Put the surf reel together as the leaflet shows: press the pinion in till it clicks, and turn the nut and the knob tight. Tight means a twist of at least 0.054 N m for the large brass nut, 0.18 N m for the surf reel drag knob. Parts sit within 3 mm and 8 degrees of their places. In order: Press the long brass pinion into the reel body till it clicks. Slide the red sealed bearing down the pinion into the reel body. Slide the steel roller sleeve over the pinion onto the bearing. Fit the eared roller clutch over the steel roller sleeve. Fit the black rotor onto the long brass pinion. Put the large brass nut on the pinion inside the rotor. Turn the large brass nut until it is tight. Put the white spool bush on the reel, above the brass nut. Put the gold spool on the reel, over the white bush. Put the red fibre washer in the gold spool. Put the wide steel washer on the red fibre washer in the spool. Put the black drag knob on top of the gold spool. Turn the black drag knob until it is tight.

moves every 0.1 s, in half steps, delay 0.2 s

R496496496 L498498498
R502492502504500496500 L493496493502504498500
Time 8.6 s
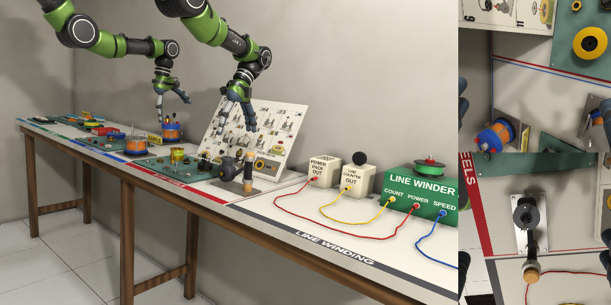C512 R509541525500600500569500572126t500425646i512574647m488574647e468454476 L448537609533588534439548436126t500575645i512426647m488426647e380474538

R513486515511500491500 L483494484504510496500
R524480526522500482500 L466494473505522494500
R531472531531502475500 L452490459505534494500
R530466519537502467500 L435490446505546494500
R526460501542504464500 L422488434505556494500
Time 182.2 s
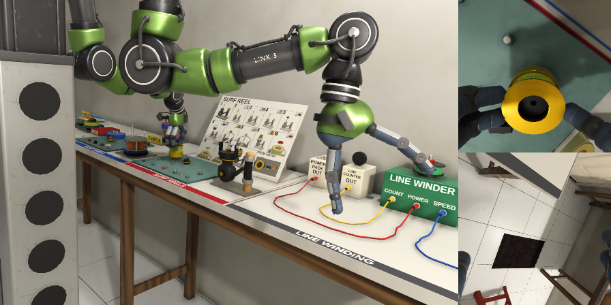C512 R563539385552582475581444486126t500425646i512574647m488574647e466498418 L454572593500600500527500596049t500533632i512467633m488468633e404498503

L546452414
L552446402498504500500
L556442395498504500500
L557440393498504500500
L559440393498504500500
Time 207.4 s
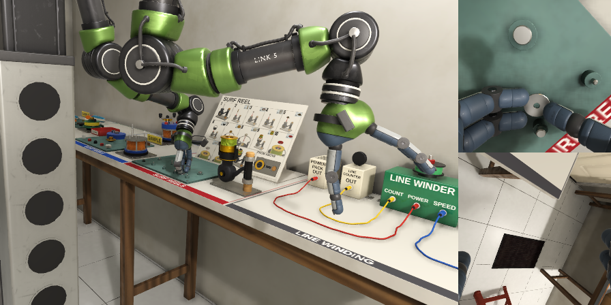C512 R563539385552582475581444486126t500425646i512574647m488574647e466498418 L466585545500600497484497401012t500516629i512487631m488487631e413496508

L498494498
L498488500
L498482500
L498482500
L498484498
hold
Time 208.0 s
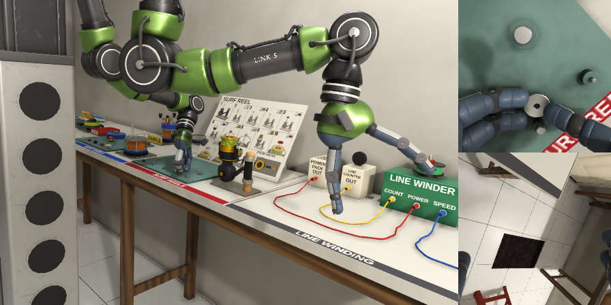C512 R563539385552582475581444486126t500425646i512574647m488574647e466498418 L466584545499600497485497401013t500516629i512486630m488486630e412496507

L498494500
L498498500
hold
hold
hold
hold
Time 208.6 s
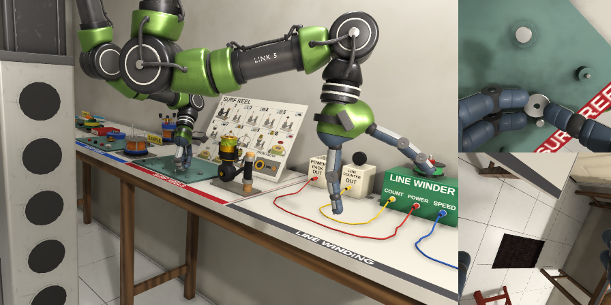C512 R563539385552582475581444486126t500425646i512574647m488574647e466498418 L466582545499600497485497401013t500516629i512486630m488486630e411496506

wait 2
L498482498506500499500
L500462496514500497500
L501436494526504497500
L503418492535508493500
L509406489541522490500
L516408483543538488500
L524422480542554486500
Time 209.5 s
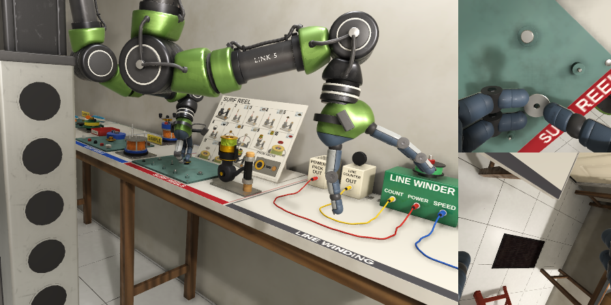C512 R563539385552582475581444486126t500425646i512574647m488574647e466498418 L466573544502600510483510402013t500516629i512486630m488486630e405498499

L530440481536564485500
L534456481525572486500
L536466481517576490500
L536470481511578491500
L536472481507578491500
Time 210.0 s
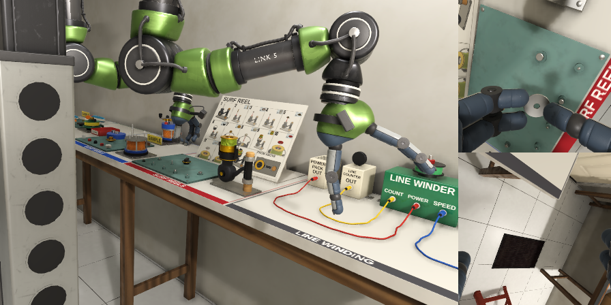C512 R563539385552582475581444486126t500425646i512574647m488574647e466498418 L472557541521592533451539422013t500516629i512486630m488486630e395499491

L538470482505578490500
L538470482503578492500
L538470482503578492500
L540472482501578494500
L540472484501578494500
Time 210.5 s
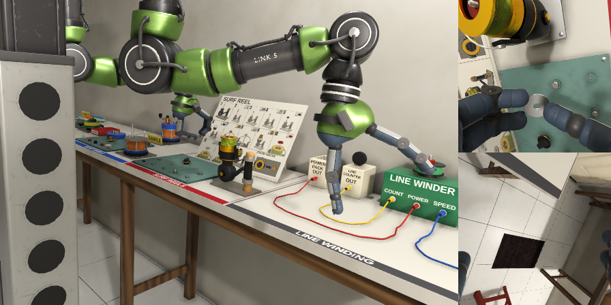C512 R563539385552582475581444486126t500425646i512574647m488574647e466498418 L480551537542588521421547460013t500516629i512486630m488486630e396499491

L540472484500578498500
L540470484500578500500
L542470482500580502500
L542470482502580504500
L542470482503578508500
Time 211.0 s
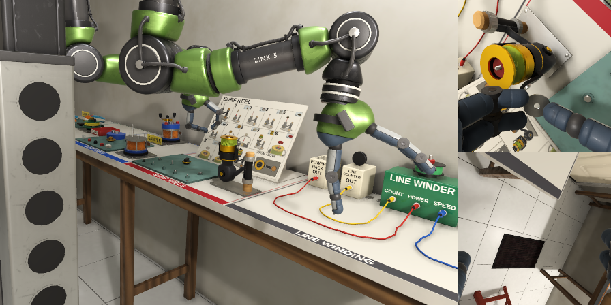C512 R563539385552582475581444486126t500425646i512574647m488574647e466498418 L489545533550587493414550510013t500516629i512486630m488486630e402499495

L542470482509576513500
L542472480514574517500
L536480481524564524500
L530490483535552530500
L521502486541538530500
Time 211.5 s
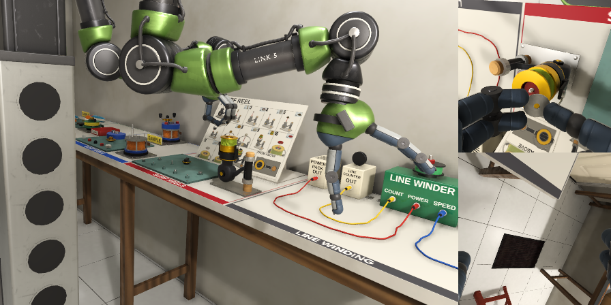C512 R563539385552582475581444486126t500425646i512574647m488574647e466498418 L500538529530590470434543562013t500516629i512486630m488486630e416496500

L515512487541528528500
L509524491536518522500
L505532492531512517500
L502538496523506510500
L500536498517502508500
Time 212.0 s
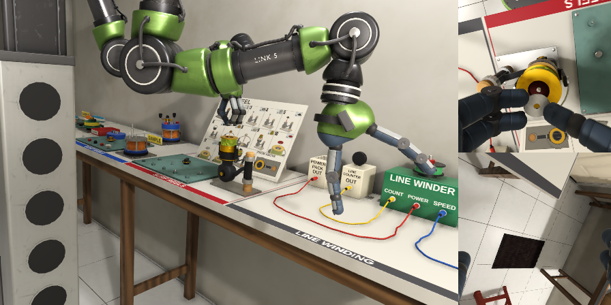C512 R563539385552582475581444486126t500425646i512574647m488574647e466498418 L504539526503600491451509587013t500516629i512486630m488486630e427494498

L498526500510500505500
hold
hold
hold
hold
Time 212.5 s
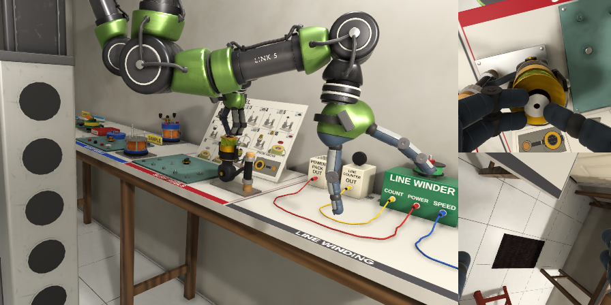C512 R563539385552582475581444486126t500425646i512574647m488574647e466498418 L505546526496600503453496588013t500516629i512486630m488486630e429493496

hold
hold
L496498502
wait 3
L496502500504500502500
L496506498506500505500
L498508498
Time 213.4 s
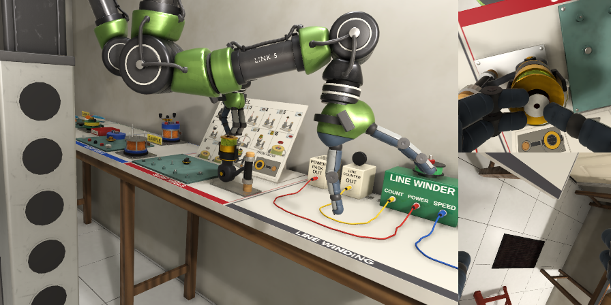C512 R563539385552582475581444486126t500425646i512574647m488574647e466498418 L505546526496600503453496588013t500516629i512486630m488486630e429493496

L498508500
L498506500
hold
hold
hold
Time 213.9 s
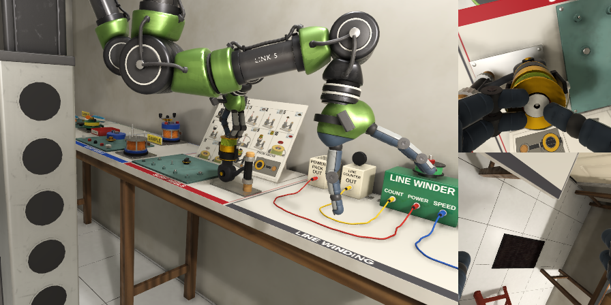C512 R563539385552582475581444486126t500425646i512574647m488574647e466498418 L505547526494600506453492588013t500516629i512486630m488487630e430493496

Lt500498499i500501500m500501500
Lt500499500i500501500m500501500
Lt500501500i500499500m500499500
Lt500503500i500497500m500497500
Lt500505500i500495500m500495500
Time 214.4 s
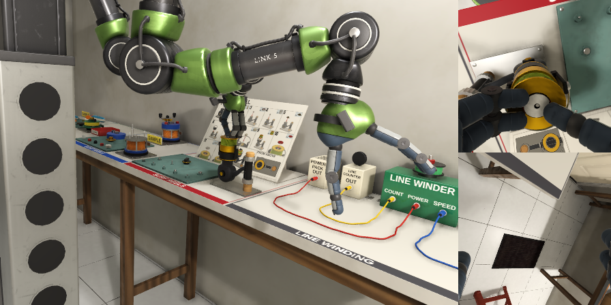C512 R563539385552582475581444486126t500425646i512574647m488574647e466498418 L505547526494600505453493588013t500516629i512486630m488487630e430493496

L498496500t500506500i500493500m500493500
L498486500t500506501i500493501m500493501
L498472500m500494501
L498458500t500500501i500498500m500498501
L498454500t500498500
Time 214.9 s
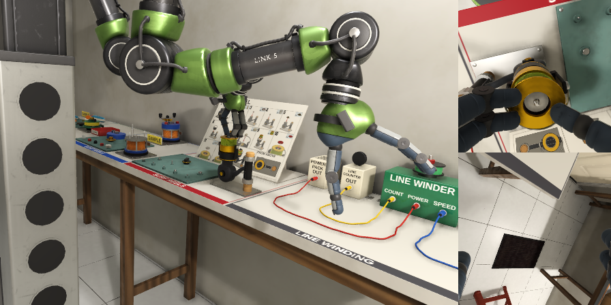C512 R563539385552582475581444486126t500425646i512574647m488574647e466498418 L504546526494600505453493588026t500523629i512479630m488480630e430493496

L496466500i500501500m500501500
hold
L496494500
hold
hold
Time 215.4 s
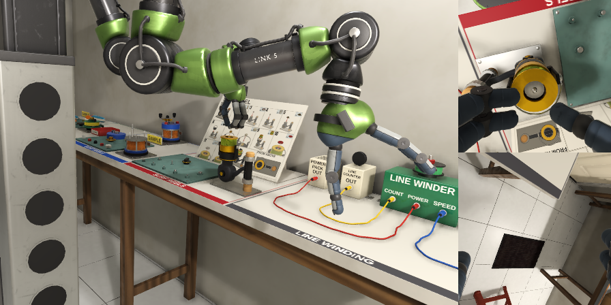C512 R563539385552582475581444486126t500425646i512574647m488574647e466498418 L504540526494600505453492588026t500522630i512479631m488479631e430493496

Lt500502502i500498502m500498502
Lt500514511i500487511m500487511
Lt500533517i500468517m500468517
Lt500544513i500460513m500460513
Lt500537505i500465505m500466505
Lm500480500
Lt500509498i500487498m500488498
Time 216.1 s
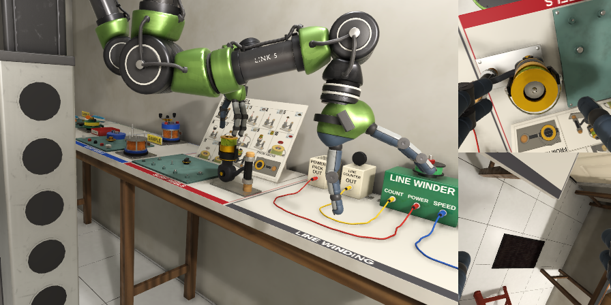C512 R563539385552582475581444486126t500425646i512574647m488574647e466498418 L504540526494600505453492588100t500560647i512444648m488443648e430493496

hold
Li500496499
L498496502496500498500t500492500i500509500m500509500
L498490502489500493500t500488500i500512500m500513500
L496482504477500488500t500488500i500511500m500512500
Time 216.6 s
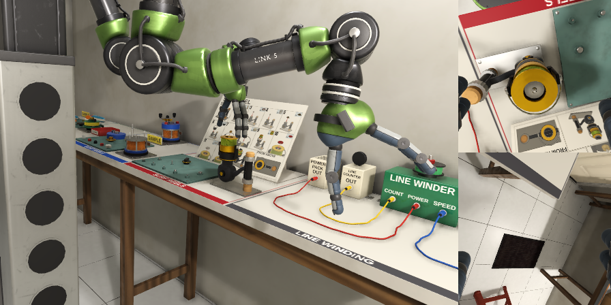C512 R563539385552582475581444486126t500425646i512574647m488574647e466498418 L504540526494600505453493588126t500575645i512427647m488427646e430493496

L493476505467500483500t500489500i500511500m500511500
L489474511464498480500t500489500i500511500m500512500
L484476517466494481500t500489500i500511500m500512500
L477484528469488483500t500489500i500511500m500512500
L468496537477480486500t500489500i500511500m500512500
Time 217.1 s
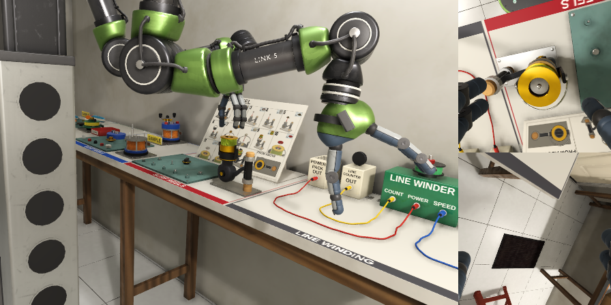C512 R563539385552582475581444486126t500425646i512574647m488574647e466498418 L504536527505599486453515587091t500555646i512446647m488448647e427493498

L457510552487472491500t500489500i500511500m500512500
L445522567496464496500t500489500i500511500m500512500
L436532580504458502500t500488500i500512500m500512500
L429538590508454505500t500488500i500512500m500512500
L427540595509452507500t500488500i500512500m500512500
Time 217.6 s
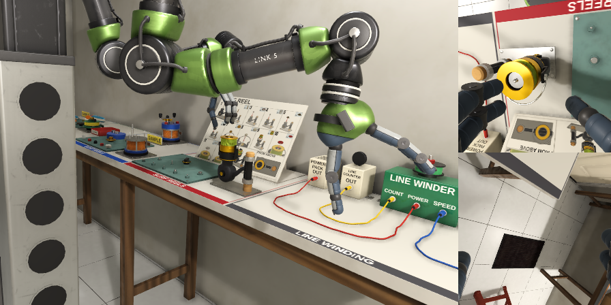C512 R563539385552582475581444486126t500425646i512574647m488574647e466498418 L496537537517596476440529574057t500539646i512462647m488466647e421495502

L424540597511450509500t500488500i500512500m500505500
L424540597511450511500t500494500i500506500m500505500
L427540595509450513500i500501500m500502500
L429544594509450513500t500492497i500506498m500508498
L431552592507452515500t500498500i500502500m500501500
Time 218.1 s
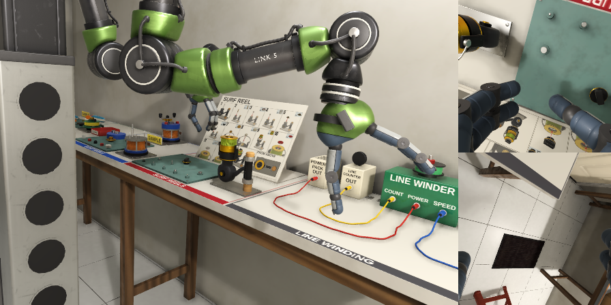C512 R563539385552582475581444486126t500425646i512574647m488574647e466498418 L481546558518598489415521549028t500523646i512477647m488478647e416496505

L438566582507458515500t500493498i500506499m500505499
L449582567507466515500t500502501i500500501m500498501
L464592545507476515500i500499500
L477590526505486513500
L491576511503494508500i500499500m500499500
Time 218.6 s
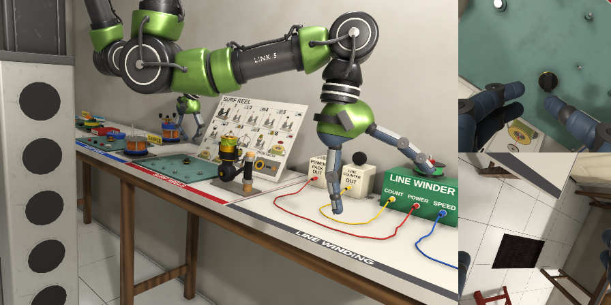C512 R563539385552582475581444486126t500425646i512574647m488574647e466498418 L468560577509600497402510520020t500518645i512481647m488482646e418494513

L496558504501498506500
L498538500
hold
hold
L498500498
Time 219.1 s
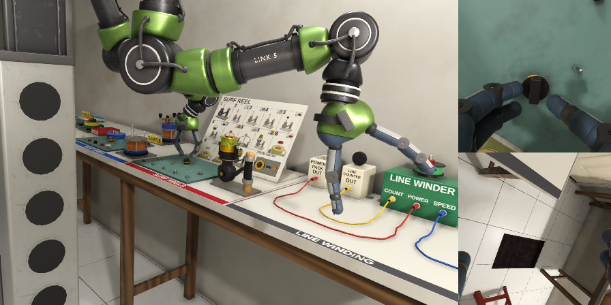C512 R563539385552582475581444486126t500425646i512574647m488574647e466498418 L466574579503600499401503516023t500521645i512480647m488480647e423491518

hold
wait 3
L500498498
hold
hold
hold
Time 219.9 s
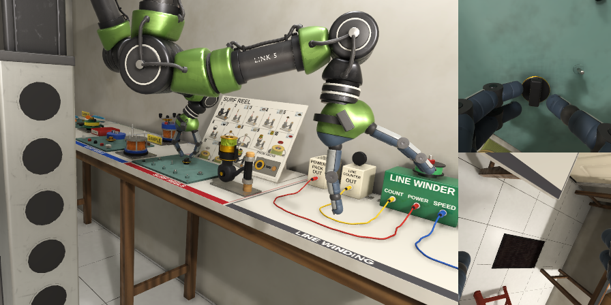C512 R563539385552582475581444486126t500425646i512574647m488574647e466498418 L466575579503600499401503516023t500521645i512480647m488480647e423491518

L500508498
L500516498500502500500
L498520498
L498518500
hold
L498504500
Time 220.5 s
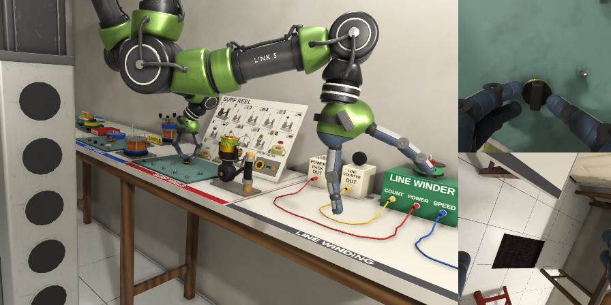C512 R563539385552582475581444486126t500425646i512574647m488574647e466498418 L466577579503600499401503516023t500521645i512480647m488480647e424490519

hold
hold
Lt500495500i500505500m500505500
hold
Lt500495500i500505500m500505500
Lt500495500i500505500m500505500
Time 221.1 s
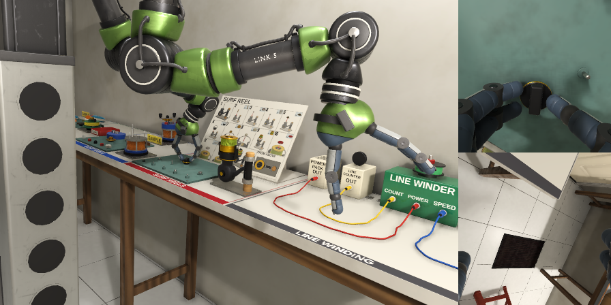C512 R563539385552582475581444486126t500425646i512574647m488574647e466498418 L466578579503600499401503517022t500520646i512481647m488481647e425490519

Lt500497500i500499500m500499500
Lt500497499i500502499m500502499
Lt500494497i500504498m500504498
hold
hold
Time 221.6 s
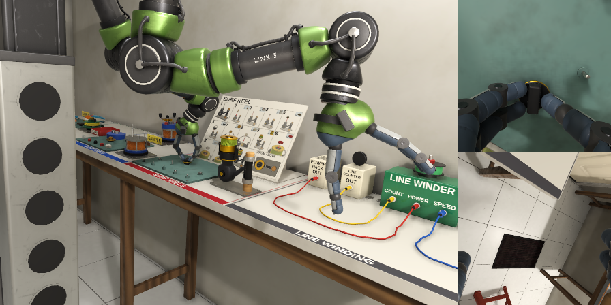C512 R563539385552582475581444486126t500425646i512574647m488574647e466498418 L466578579503600499401503517014t500515646i512485647m488484647e425490519

L498494498
L498488500i500504499m500504499
L498482500t500496499
L498480500i500505499m500505499
L498482498t500494498
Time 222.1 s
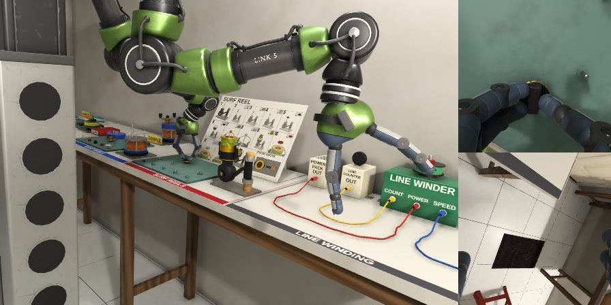C512 R563539385552582475581444486126t500425646i512574647m488574647e466498418 L466577579503600499401503517009t500513644i512487646m488487646e424490519

L498486498i500505498m500505498
Lt500493497m500506498
hold
hold
L507488489502506500500
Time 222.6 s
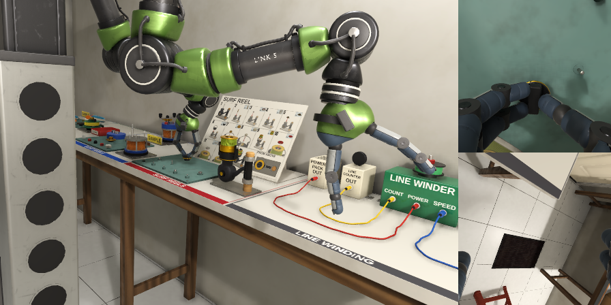C512 R563539385552582475581444486126t500425646i512574647m488574647e466498418 L466574579503600499401503517008t500512644i512487646m488487646e423491518

L518476476502514500500
L530460455500524500500
L542446442500532500500
L551436427500538500500
L558426417500544498500
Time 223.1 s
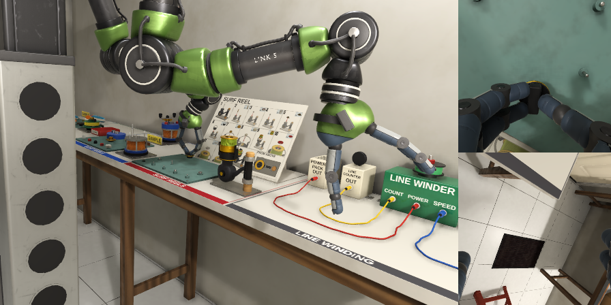C512 R563539385552582475581444486126t500425646i512574647m488574647e466498418 L470570574503600499403503526008t500512644i512487646m488487646e422492515

L561422413498546498500
L563420412498548496500
L563420412495548493500
L563420412493548491500
L563420412487548489500
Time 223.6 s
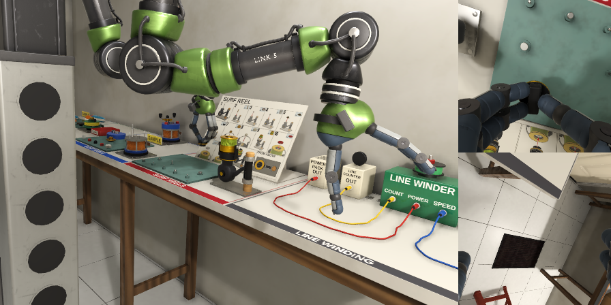C512 R563539385552582475581444486126t500425646i512574647m488574647e466498418 L481556558504600499415504553008t500512644i512487646m488487646e420495505

L563420414485548487500
L558424419485546487500
L553432425489542491500
L546450436496536498500
L537470447506528503500
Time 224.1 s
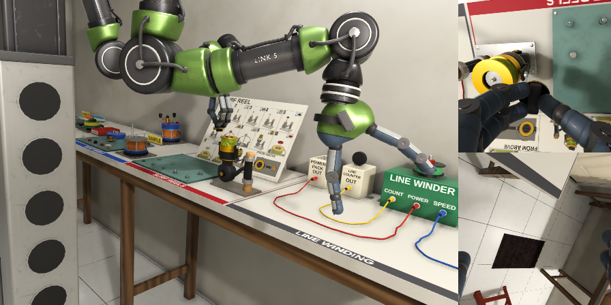C512 R563539385552582475581444486126t500425646i512574647m488574647e466498418 L497537537510599487443516581008t500512644i512487646m488487646e421495501

L528498460512520505500
L519522470517514508500
L510536481517508508500t500494498i500506498
L503538490515504508500
L498526498510502503500
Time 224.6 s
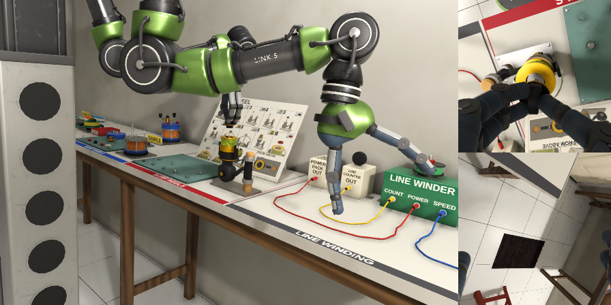C512 R563539385552582475581444486126t500425646i512574647m488574647e466498418 L504534527504600492458509590008t500512644i512487646m488487646e426494498

L498514500
hold
L496500500500500500500
hold
hold
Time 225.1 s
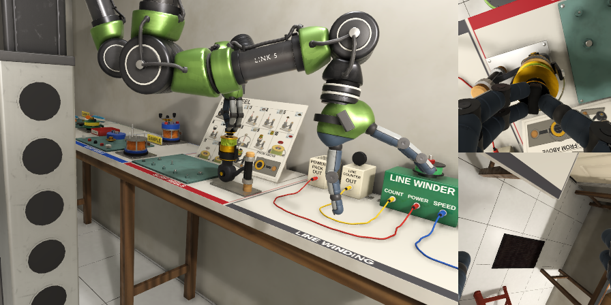C512 R563539385552582475581444486126t500425646i512574647m488574647e466498418 L504539527502600498459503591008t500512644i512487646m488487646e426494497

hold
hold
L496498502
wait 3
L496506500
L496512498
L496514498
L496512498
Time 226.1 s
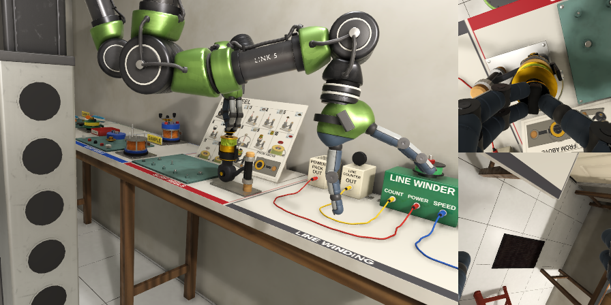C512 R563539385552582475581444486126t500425646i512574647m488574647e466498418 L504539527502600498459503591008t500512644i512487646m488487646e426494497

L498506500500500500500
hold
hold
L496500500500518500500t500491496i500508497m500509496
L496500500500538500500t500479489i500518492m500519491
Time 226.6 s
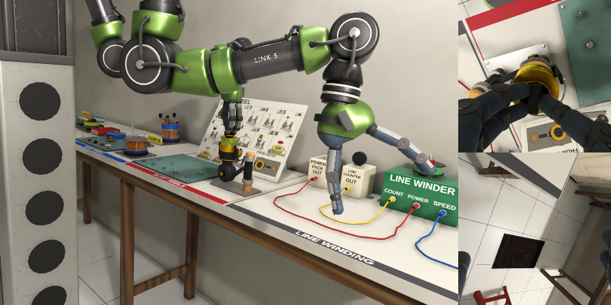C512 R563539385552582475581444486126t500425646i512574647m488574647e466498418 L504541526502600498459503591008t500512644i512487646m488487646e425494496

L496500500500568500500t500468479i500528485m500528484
L498500500500592500500t500466477i500530483m500529483
L498500500500610500500
L498498500500616498500
L496498500502602498500
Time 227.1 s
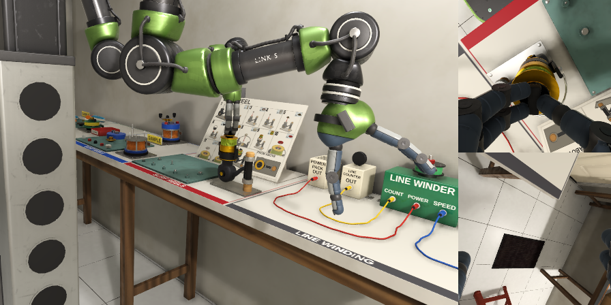C512 R564539385552582475581444486126t500425646i512574647m488574647e466498418 L504541527501600497484503599005t500511643i512488646m488489645e421496496

L496498500502578498500
L496498500502546498500
L496498500500522498500
hold
hold
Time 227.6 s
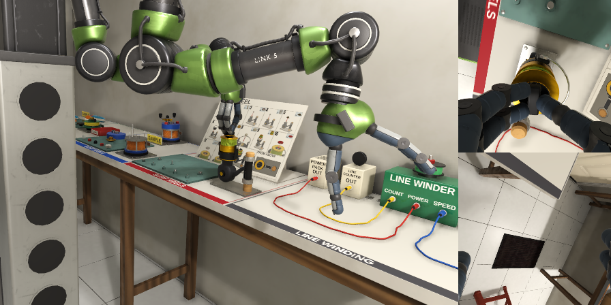C512 R563539385552582475581444486126t500425646i512574647m488574647e466498418 L504541527499600498556503583005t500510643i512488646m488489645e411498495

hold
Lt500485492i500513494m500513494
Lt500501500i500501500m500501500
Lt500501500i500499500m500499500
Lt500502500i500497500m500497500
Lt500502500i500496500m500496500
Lt500508500i500492500m500491500
Lt500516501i500485500m500485500
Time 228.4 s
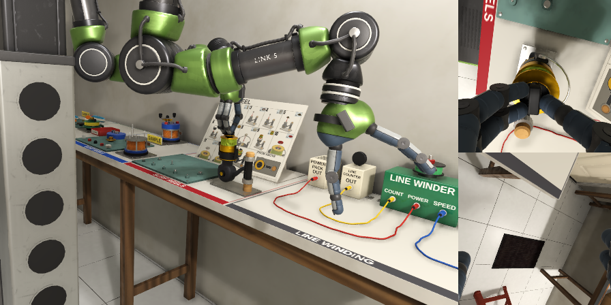C512 R563539385552582475581444486126t500425646i512574647m488574647e466498418 L504541526499600498559502581010t500514644i512486646m488487646e411498495

Lt500522502i500477501m500482501
Lt500527502i500480502m500476502
Lt500528501i500473500m500474502
L493496491496502504500t500530500i500472500m500469500
L484492478491506507500t500526500i500473500m500470499
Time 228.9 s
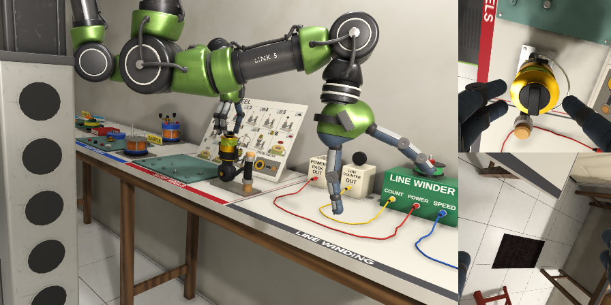C512 R563539385552582475581444486126t500425646i512574647m488574647e466498418 L504541527499600498559502581063t500541646i512461648m488462648e411498495

L475486465485510511500i500478499
L468484455483514514500t500507500m500489499
L468484455483514514500t500505499i500495499m500496499
L472486459485512513500
L475490463489508509500
